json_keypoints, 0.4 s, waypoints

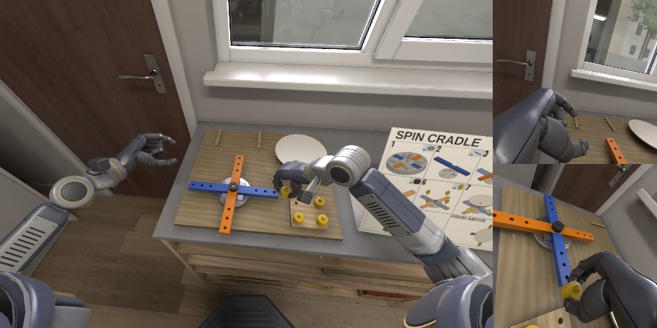R 439 -121 85, 0 -1 -100, 71 71 -1, 22, tips 15 27 124, 24 65 125, 6 64 125, -10 43 56, -22 42 51. L 501 217 199, 36 -77 -53, -92 -19 -36, 27, tips 15 -18 124, 15 -76 126, 6 -44 74, -10 -40 66, -22 -40 59. Base. Head 0 50. Camera 110 0 604, 65 0 -76, 0 -100 0
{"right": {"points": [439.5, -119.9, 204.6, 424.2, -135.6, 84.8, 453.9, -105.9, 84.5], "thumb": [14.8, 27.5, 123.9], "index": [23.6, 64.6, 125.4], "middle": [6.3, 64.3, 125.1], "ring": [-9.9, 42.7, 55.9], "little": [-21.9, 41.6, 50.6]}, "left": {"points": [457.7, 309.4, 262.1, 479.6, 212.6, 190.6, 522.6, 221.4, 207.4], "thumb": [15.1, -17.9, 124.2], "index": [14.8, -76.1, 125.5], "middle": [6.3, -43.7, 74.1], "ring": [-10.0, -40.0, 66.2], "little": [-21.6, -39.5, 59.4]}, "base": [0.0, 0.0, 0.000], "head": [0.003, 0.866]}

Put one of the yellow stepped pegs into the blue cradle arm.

{"right": {"points": [456.4, -65.5, 212.6, 446.9, -75.6, 92.6, 465.7, -56.8, 92.5], "thumb": [16.8, 50.3, 116.8], "index": [21.6, 52.2, 121.3], "middle": [6.2, 54.3, 121.0], "ring": [-9.9, 42.8, 55.8], "little": [-21.6, 41.7, 50.4]}, "left": {"points": [457.9, 310.0, 262.2, 479.7, 213.2, 190.6, 522.9, 222.0, 207.5], "thumb": [15.2, -18.1, 124.2], "index": [15.1, -76.8, 125.5], "middle": [6.3, -43.9, 73.6], "ring": [-10.0, -39.9, 66.2], "little": [-21.2, -39.6, 59.1]}, "base": [0.0, 0.1, 0.000]}
